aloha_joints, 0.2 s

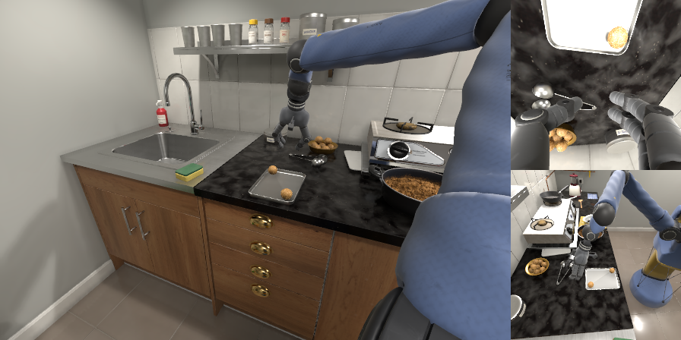R joints -6 125 1 99 -65 13 83, 673 -781 108, 28 -25 -92, 87 47 14, 45, tips 0 -35 177, 15 33 178, -15 33 178. Torso joints 414. Base. Head -43 26. Camera 120 -70 422, 66 -61 -44, -68 -73 0
[-0.107, 2.177, 0.014, 1.736, -1.130, 0.228, 1.455, 0.29, 0.000, -0.035, 0.177, 0.015, 0.033, 0.178, -0.015, 0.033, 0.178, 0.414, 0.000, 0.000, 0.000, -0.751, 0.449]

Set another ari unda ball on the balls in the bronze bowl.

[-0.059, 2.143, 0.041, 1.830, -1.130, 0.230, 1.367, 0.30, 0.000, -0.034, 0.177, 0.015, 0.033, 0.178, -0.015, 0.033, 0.178, 0.415, 0.000, 0.000, 0.000, -0.749, 0.451]
